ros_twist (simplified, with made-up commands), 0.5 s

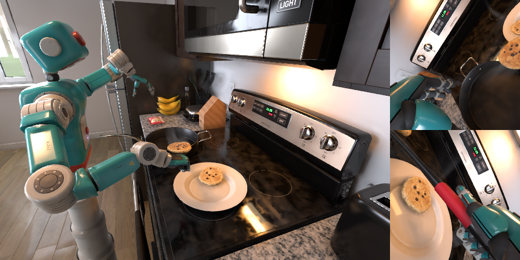R 386 -256 116, 32 -3 -95, 92 24 30, 0, tips 44 64 51, 13 27 44, 3 25 41, -8 24 38, -17 25 35. L 307 90 299, 0 0 -100, -100 0 0, 63, tips 10 8 81, 14 -69 82, 3 -70 83, -8 -70 80, -19 -69 68. Camera 251 -741 486, 30 87 -40, 94 -33 0

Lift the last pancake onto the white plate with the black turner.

right_twist: {linear: {x: -0.069, y: -0.171, z: 0.014}, angular: {x: -0.19, y: 0.06, z: -0.46}}
right_gripper: {position: 0.000}
right_thumb: {thumb_x: 0.000, thumb_y: 0.000, thumb_z: 0.000}
right_index: {index_x: 0.000, index_y: 0.000, index_z: 0.000}
right_middle: {middle_x: 0.000, middle_y: 0.000, middle_z: 0.000}
right_ring: {ring_x: 0.000, ring_y: 0.000, ring_z: 0.000}
right_little: {little_x: 0.000, little_y: 0.000, little_z: 0.000}
left_twist: {linear: {x: 0.000, y: -0.001, z: 0.000}, angular: {x: 0.00, y: 0.00, z: 0.00}}
left_gripper: {position: 0.063}
left_thumb: {thumb_x: 0.000, thumb_y: 0.000, thumb_z: 0.000}
left_index: {index_x: 0.000, index_y: 0.000, index_z: 0.000}
left_middle: {middle_x: 0.000, middle_y: 0.000, middle_z: 0.000}
left_ring: {ring_x: 0.000, ring_y: 0.000, ring_z: 0.000}
left_little: {little_x: 0.000, little_y: 0.000, little_z: 0.000}
